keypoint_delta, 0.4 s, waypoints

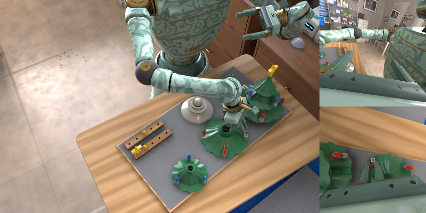R 265 1041 606, 37 90 -21, -47 -1 -88, 11. L 272 807 914, -99 16 -7, -7 -3 100, 110. Base. Camera 1115, -4 82 57, 100 5 0

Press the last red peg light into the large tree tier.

R512512491497499490508500510 B500500500
